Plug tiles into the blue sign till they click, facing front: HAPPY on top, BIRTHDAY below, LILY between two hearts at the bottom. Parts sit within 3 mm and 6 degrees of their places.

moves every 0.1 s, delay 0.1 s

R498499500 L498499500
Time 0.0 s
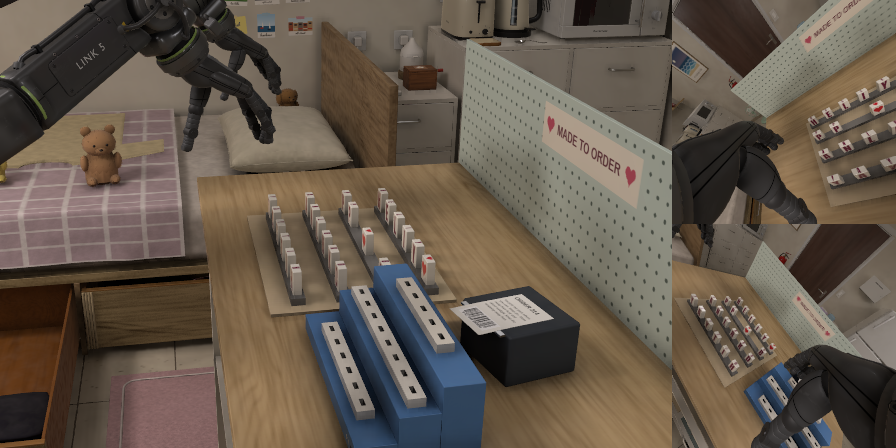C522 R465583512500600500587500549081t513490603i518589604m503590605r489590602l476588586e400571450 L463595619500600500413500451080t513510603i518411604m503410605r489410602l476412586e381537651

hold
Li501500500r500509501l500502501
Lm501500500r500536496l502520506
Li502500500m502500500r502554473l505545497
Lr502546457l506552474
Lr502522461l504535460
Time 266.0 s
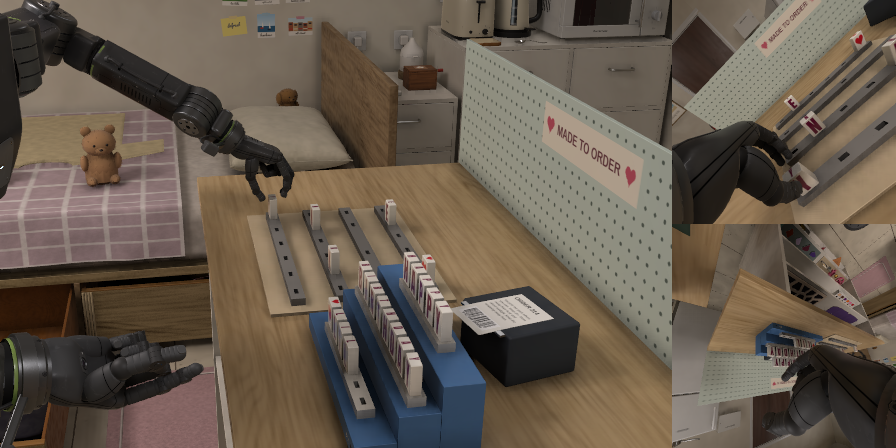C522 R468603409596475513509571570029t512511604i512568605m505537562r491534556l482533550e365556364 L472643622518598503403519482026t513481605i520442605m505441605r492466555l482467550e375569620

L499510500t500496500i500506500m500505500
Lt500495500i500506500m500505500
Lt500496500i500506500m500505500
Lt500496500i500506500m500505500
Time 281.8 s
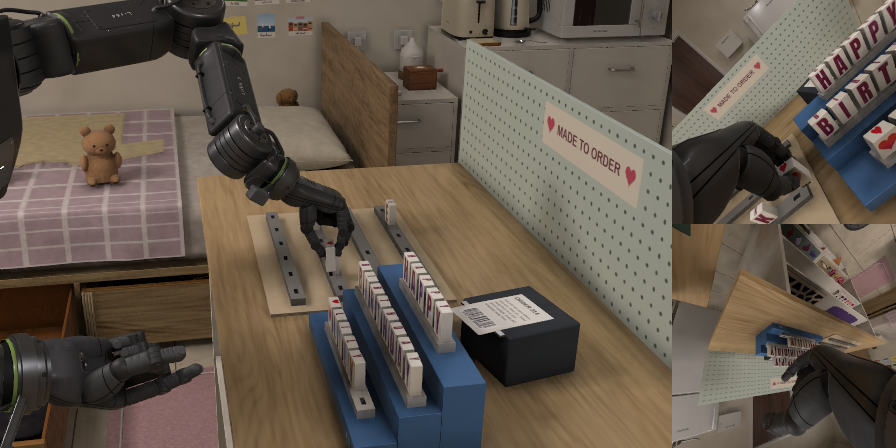C522 R468603409596475513509571570029t512511604i512568605m505537562r491534556l482533550e365556364 L497632534517599503403517482009t512474605i520453606m505451605r492466548l482466544e444560593

L495501434e536485434
L503500432e532475425
L507499433500500501500e525481423
L509498433499500501500
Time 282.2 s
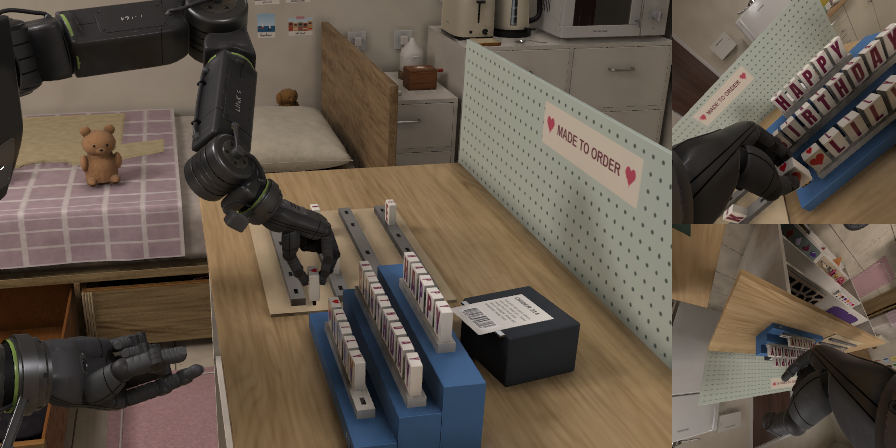C522 R468603408596475513509571570029t512511604i512568605m505537562r491534556l482533550e365556364 L494633512515599503403515482009t512474605i520453606m505451605r492466548l482466544e456557573

L509499434
L509499434499500501500
L510499435e504514441
L512500436499501501500e500514440
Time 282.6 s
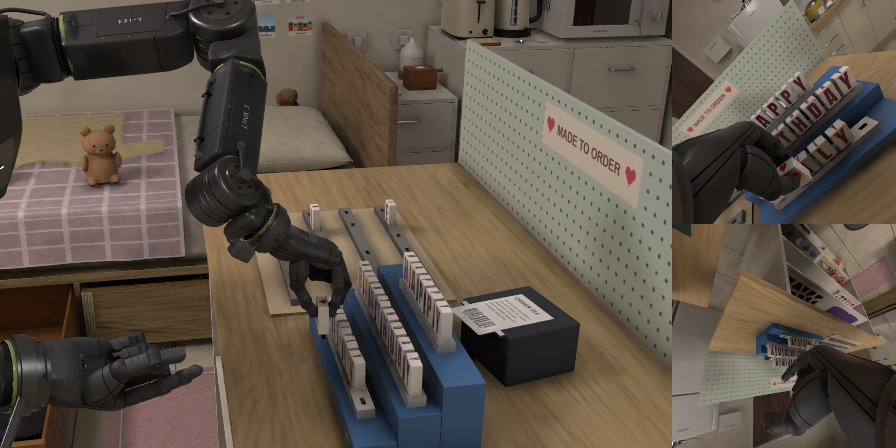C522 R468603408596475513509571570029t512511604i512568605m505537562r491534556l482533550e365556364 L498633489514599503403514481009t512474605i520453606m505451605r492466548l482466544e462557550

L515502443e496513447
L519504454e495517455
Re502501500 L522506470499500500500e496524471
L522507486e497523485
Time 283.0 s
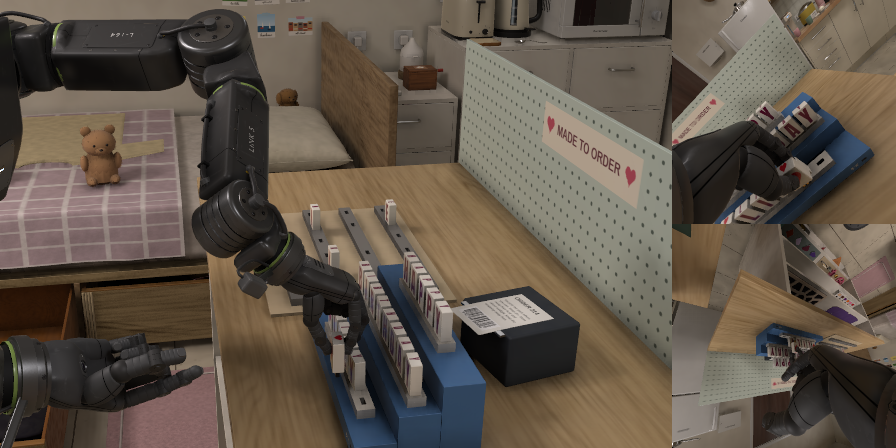C522 R468603408596475513509571570029t512511604i512568605m505537562r491534556l482533550e364556364 L503634468512599503402513482009t512474605i520453606m505451605r492466548l482466544e461561532

L517507497e499519492
L510504502
hold
L501499502
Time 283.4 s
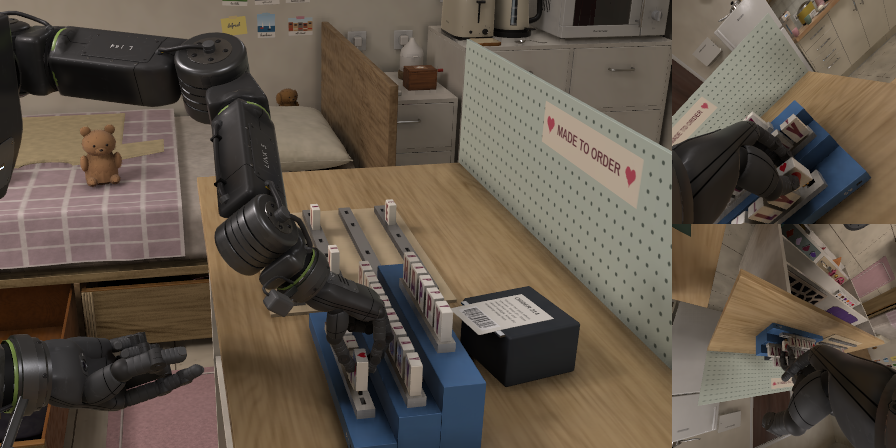C522 R468603408596475513509571570029t512511604i512568605m505537562r491534556l482533550e365556364 L509636464512599502403512481009t512474605i520453606m505451605r492466548l482466544e460567527

Lt503486496m500506497r500499499l500499499
hold
hold
hold
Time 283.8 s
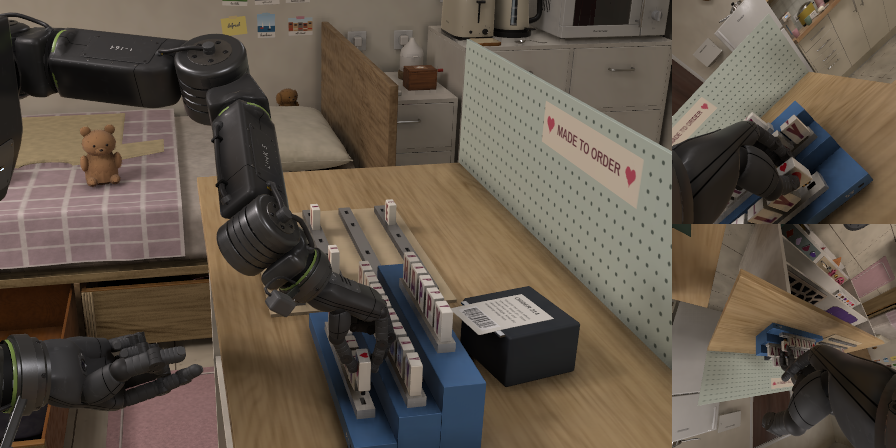C522 R468603408596475513509571570029t512511604i512568605m505537562r491534556l482533550e365556364 L510636464512599502403513482009t513474605i520453606m505452605r492465547l482465543e460568528

hold
L499499502
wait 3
L499502501498498500500
L499505501497496500500
L499507501497496500500
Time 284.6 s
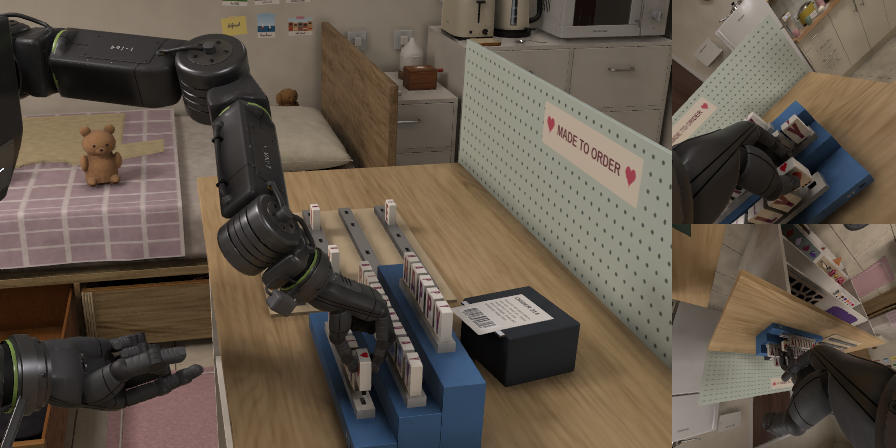C522 R468603408596475513509571570029t512511604i512568605m505537562r491534556l482533550e365556364 L510636465512599502403513481009t513474605i520453606m505452605r492465547l482465543e460568528

L499506501e499511500
L500505501
L500505502
L499505502
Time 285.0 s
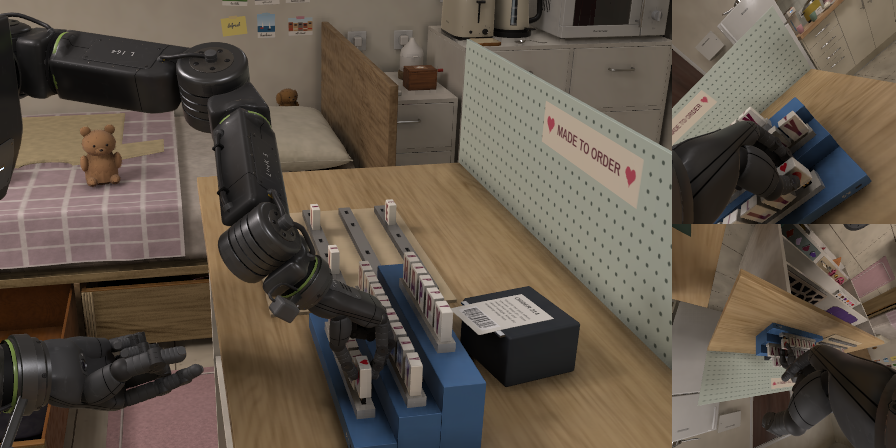C522 R468603408596475513509571570029t512511604i512568605m505537562r491534556l482533550e365556364 L510638464512599500403512477009t513474605i520453606m505452605r492465547l482465543e460571528

L499504501
hold
hold
hold
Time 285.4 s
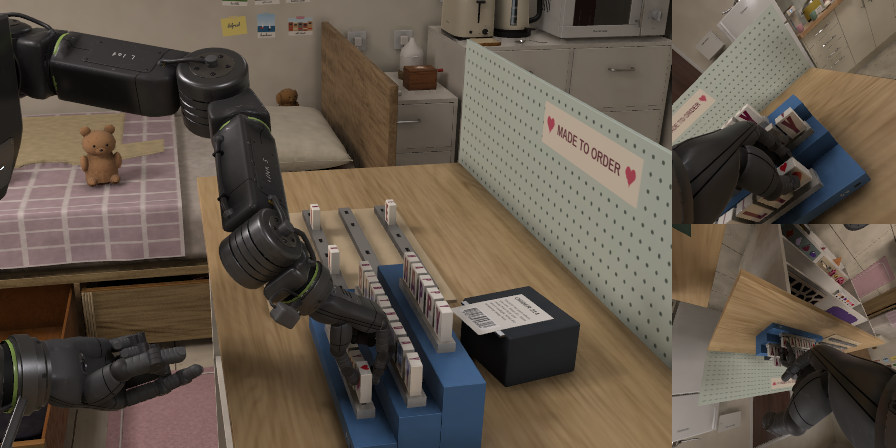C522 R468603408596475513509571570029t512511604i512568605m505537562r491534556l482533550e365556364 L510640464512599500403512477009t513474605i520453606m505452605r492465547l482465543e460572528

L499503501t503481493i498510496m499507497r499499500
L499506501t505466483i496518492m499514492r499500501l500500501e499510499
L499510501t508454467i494526485m498522486e498514500
L499512502t509453465i493527484m498523485e498516499
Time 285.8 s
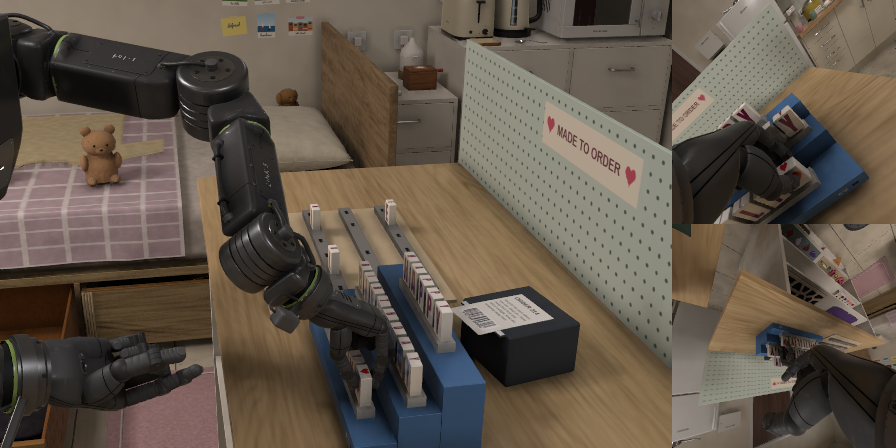C522 R468603408596475513509571570029t512511604i512568605m505537562r491534556l482533550e365556364 L510641464512599500403512477008t513473604i521453606m507452605r491465547l482465543e460573528

L499515501i492528484m496523485r500499499e497512497
L500518501l500500499e497509495
L500518501t508455466
L500516502i492529483
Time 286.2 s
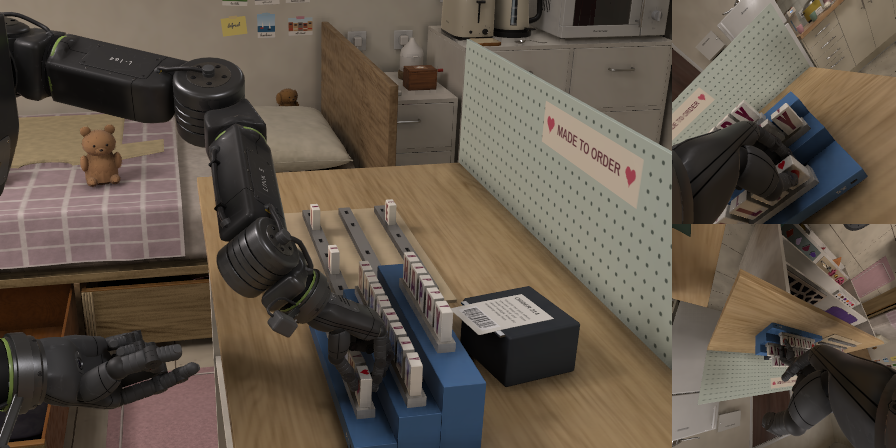C522 R467602408596475513509571570029t512511604i512568605m505537562r491534556l482533550e365556364 L509642464513599499403513477007t513471603i521453606m505451605r491464547l481465543e460576528

L501509501
L501502502
L501498502
L501496502
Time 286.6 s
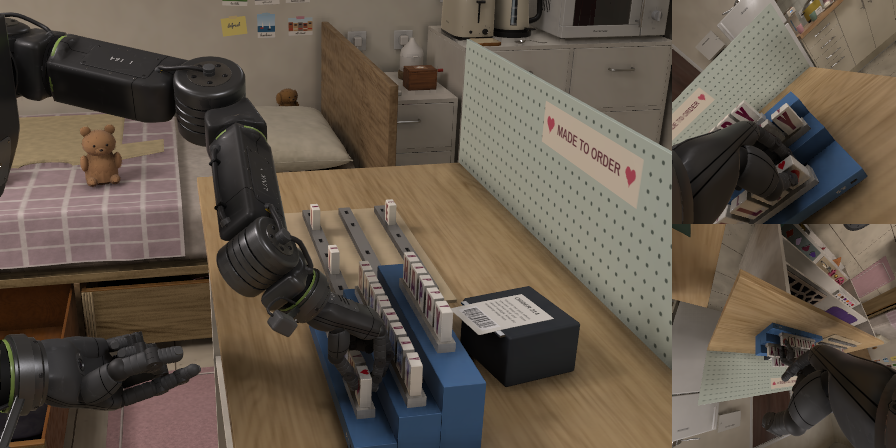C522 R467603408596475513509571570029t512511604i512568605m505537562r491534556l482533550e365556364 L509642464513599500403512477007t512471603i521452606m505451605r491464547l481465543e460575528

L500496502
L500496502
hold
hold
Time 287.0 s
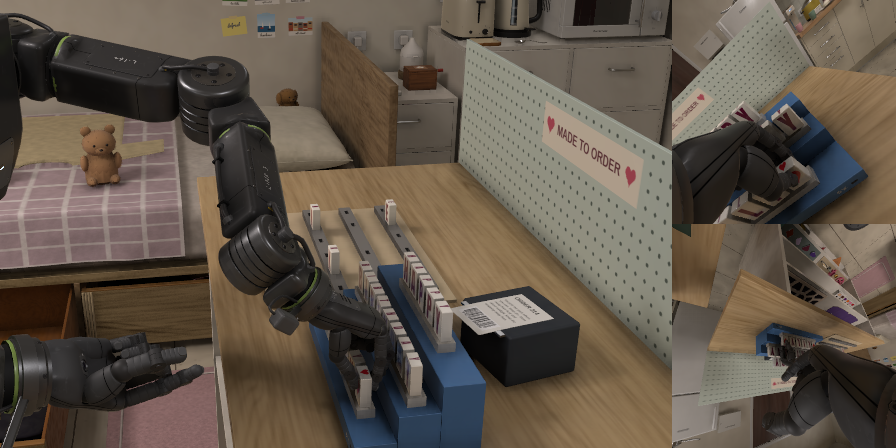C522 R468603408596475513509571570029t512511604i512568605m505537562r491534556l482533550e365556364 L510642464512599500403512477007t512472604i521453606m505452605r491464547l481465543e460575528

L500497501t503473488i496515494m499513494
L500498501t500499500i500501500m500501500
Lt500501500i500499500m500499500
L500499502t500501500i501498500m500498500
Lt500500499i500498499m500498499
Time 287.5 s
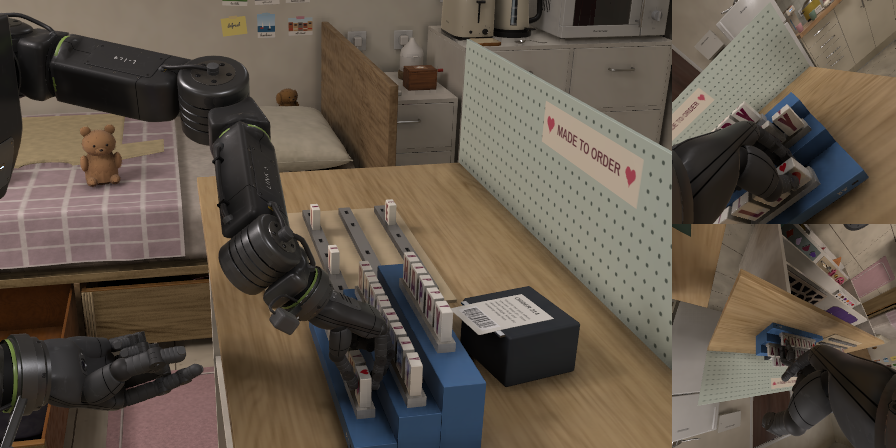C522 R468603408596475513509571570029t512511604i512568605m505537562r491534556l482533550e365556364 L510642464512599500403512477011t512475605i520452607m505451606r491464547l481465543e460575528

Lt500501499i500497500m500497500
Lt501505499i500490499m500492500r500501503l500501503
Lt501506500m500493500
Lt501504500i500494499r500502506l501501505
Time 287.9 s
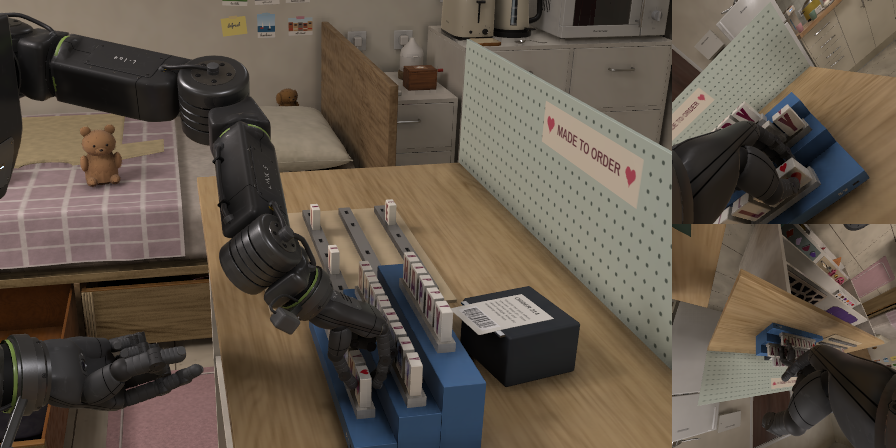C522 R468603408596475513509571570029t512511604i512568605m505537562r491534556l482533550e365556364 L510642465512599500403512477017t512477604i520448606m505447605r491464547l481465543e460575528

L499497501t500501501i500497500m500495501r500500503
L498489501t500504501i499494500m500488501r500500503e501491499
L497479502m500487501r500500502l500500501e502479501
L494469505m500487500l500500501e503466504
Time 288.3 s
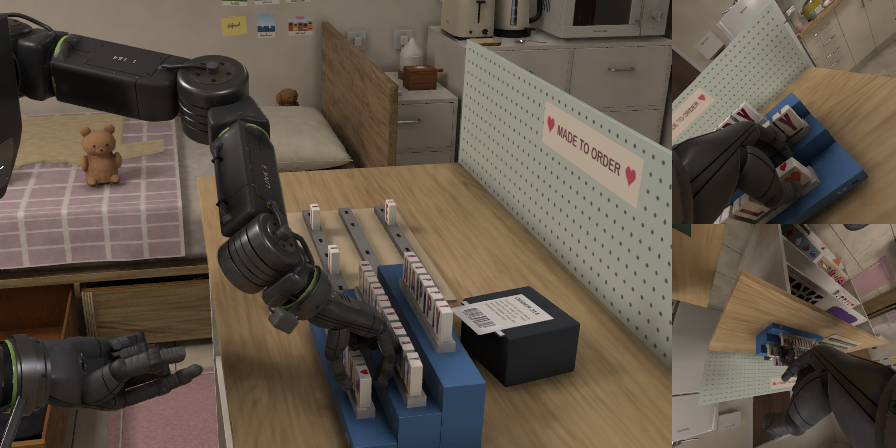C522 R468603408596475513509571570029t512511604i512568605m505537562r491534556l482533550e365556364 L509641464512599500403512477027t513482604i520441605m505443605r491465552l482466548e460574528

L492462512m500489500r500500502l500500501e502453508
L487463524m500498500e501447518
L483465537m500504500r500500501e500450532
L480467547r500501501l501500501e497450540
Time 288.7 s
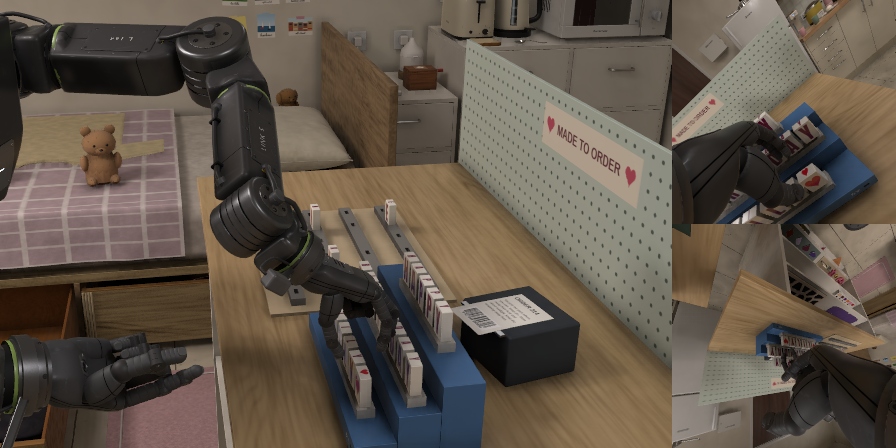C522 R468603408596475513509571570029t512511604i512568605m505537562r491534556l482533550e365556364 L507630467513599499403512477039t513485605i519436605m505431605r491465555l482467549e461560531

L478468553m500504500e494454544
L478468555e488451544
L478469555l500501501e484454544
L478470553e482462546
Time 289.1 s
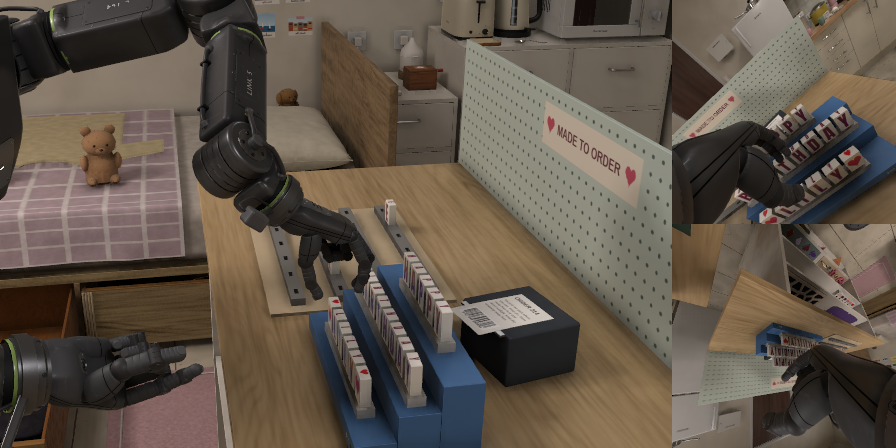C522 R468603408596475513509571570029t512511604i512568605m505537562r491534556l482533550e365556364 L501619484513599499403513477036t513485605i519436605m505436605r491466556l482467550e459544546

L479471551e481471548
L481474545e481479545
L484478539e482484539
L487483531e484489530
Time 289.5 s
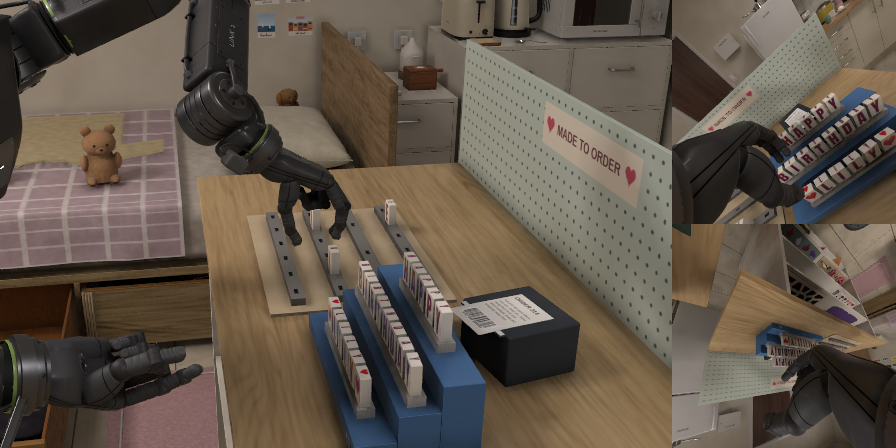C522 R468603408596475513509571570029t512511604i512568605m505537562r491534556l482533550e365556364 L494609501513599499403512477036t513485605i519436605m505436605r491466556l482467551e453532562

L491488523
L494493513
hold
hold
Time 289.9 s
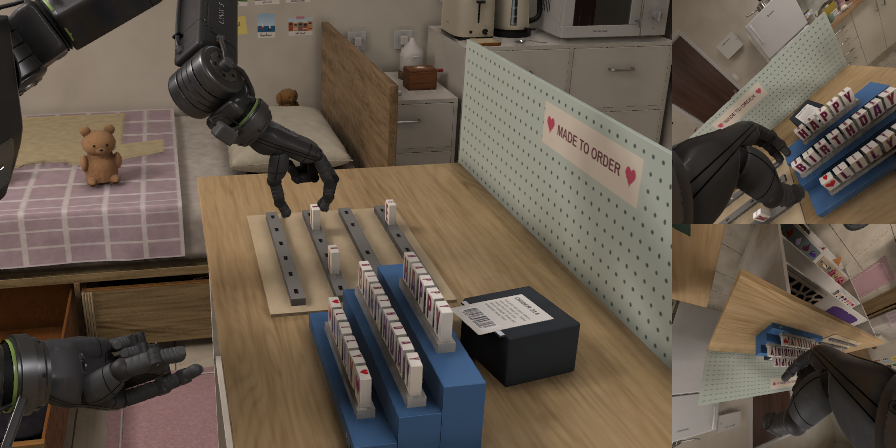C522 R468603408596475513509571570029t512511604i512568605m505537562r491534556l482533550e365556364 L490604509513599500403512477036t513485605i519436605m505436605r491466556l482468551e448529571

L499499502
hold
hold
hold
hold
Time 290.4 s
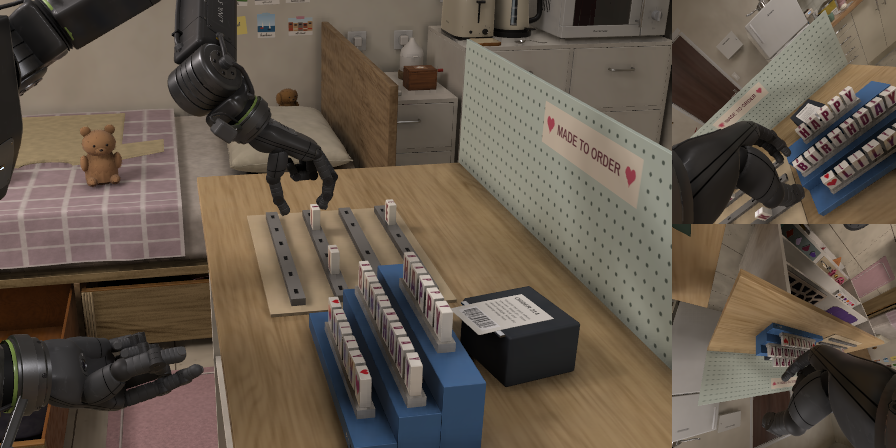C522 R468603408596475513509571570029t512511604i512568605m505537562r491534556l482533550e365556364 L490604509512599500403512477036t513485605i519436605m505436605r491466556l482468551e448529571

hold
hold
hold
hold
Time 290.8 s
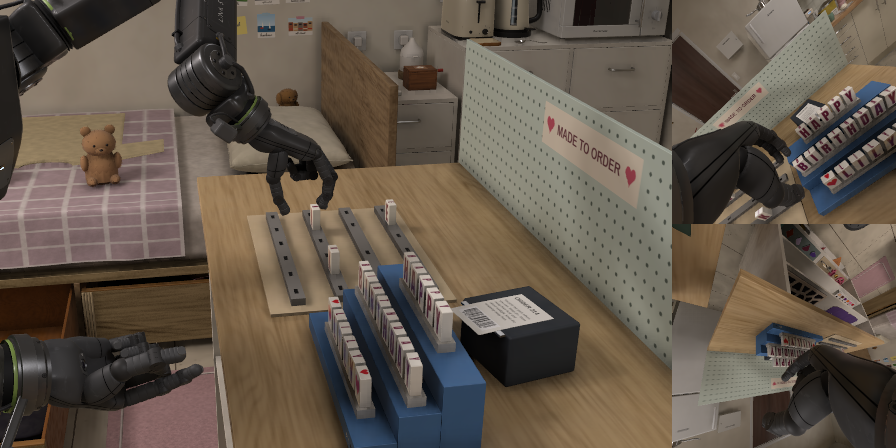C522 R468603408596475513509571570029t512511604i512568605m505537562r491534556l482533550e365556364 L490604509512599500403512477036t513485605i519436605m505436605r491466556l482468551e448529571

hold
hold
hold
hold
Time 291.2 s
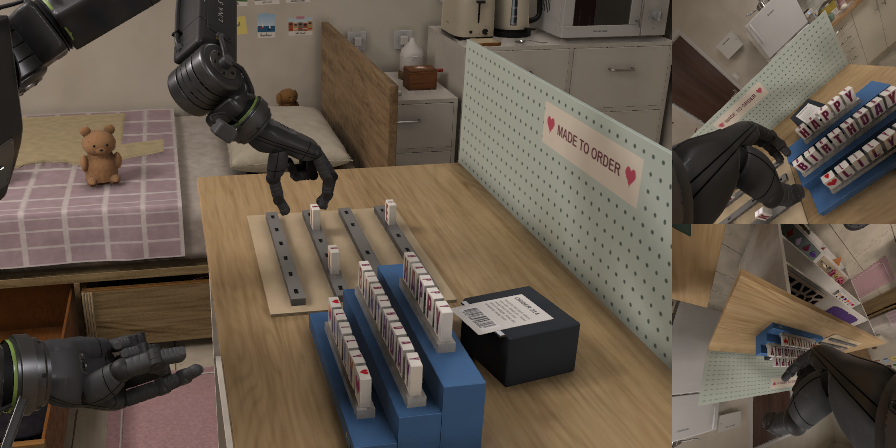C522 R468603408596475513509571570029t512511604i512568605m505537562r491534556l482533550e365556364 L490604509512599500403512477036t513485605i519436605m505436605r491466556l482468551e448529571

done
